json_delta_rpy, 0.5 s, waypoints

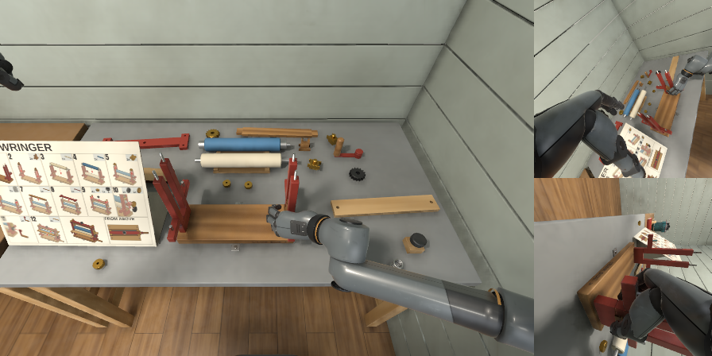R 486 -59 78, 76 -1 -66, -3 100 -5, 39, tips 16 17 124, 26 73 125, 6 73 124, -15 71 120. L 370 349 525, 1 -1 -100, -82 57 -1, 96, tips 17 13 122, 29 -106 123, 6 -107 125, -18 -107 121. Base. Head 0 50. Camera 127 0 685, 64 0 -77, 0 -100 0

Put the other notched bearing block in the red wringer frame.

{"right": {"position": {"x": -8.6, "y": -0.1, "z": 8.8}, "grip": 0.39, "thumb": {"thumb_x": 1.3, "thumb_y": 2.1, "thumb_z": 0.0}, "index": {"index_x": 0.3, "index_y": 1.0, "index_z": 0.0}, "middle": {"middle_x": 0.0, "middle_y": 1.5, "middle_z": 0.0}, "ring": {"ring_x": -0.7, "ring_y": 2.4, "ring_z": 1.0}}, "left": {"position": {"x": 0.2, "y": 0.0, "z": -0.1}}, "base": {"forward": -0.1, "left": 0.0, "turn_left": 0.0}}
